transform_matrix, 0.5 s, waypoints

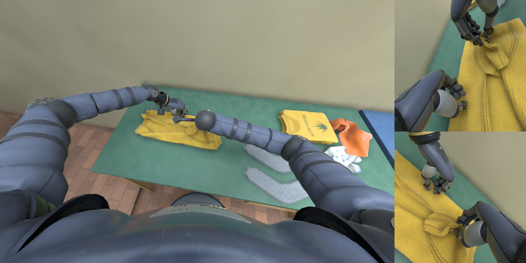R 489 5 861, 1 0 -100, 100 0 1, 0, tips 16 42 122, 22 58 125, 4 57 124, -12 52 122, -28 54 109. L 579 126 818, 0 -1 -100, -39 92 -1, 8, tips 15 -34 124, 21 -58 125, 4 -58 125, -12 -53 122, -28 -54 109. Base. Head 3 58. Camera 119 3 1408, 53 3 -85, 5 -100 0
right matrix: 0.001 1.000 0.006 0.489 1.000 -0.001 0.004 0.005 0.004 0.006 -1.000 0.861; gripper: 0.000; thumb: 0.016 0.042 0.122; index: 0.022 0.058 0.125; middle: 0.004 0.057 0.124; ring: -0.012 0.052 0.122; little: -0.028 0.054 0.109
left matrix: -0.921 -0.389 -0.002 0.579 -0.389 0.921 -0.007 0.126 0.005 -0.005 -1.000 0.818; gripper: 0.008; thumb: 0.015 -0.034 0.124; index: 0.021 -0.058 0.125; middle: 0.004 -0.058 0.125; ring: -0.012 -0.053 0.122; little: -0.028 -0.054 0.109
base: 0.000 0.000 0.000
head: 0.052 1.014

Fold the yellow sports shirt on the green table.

right matrix: 0.041 0.999 0.004 0.495 0.999 -0.041 0.002 0.004 0.002 0.004 -1.000 0.835; thumb: 0.017 0.056 0.117; index: 0.021 0.046 0.121; middle: 0.004 0.053 0.122
left matrix: -0.921 -0.389 -0.003 0.579 -0.389 0.921 -0.007 0.126 0.005 -0.005 -1.000 0.817; gripper: 0.010; index: 0.021 -0.059 0.125; middle: 0.004 -0.057 0.125; ring: -0.012 -0.054 0.122; little: -0.028 -0.055 0.109
base: 0.000 0.000 -0.001
head: 0.049 1.014
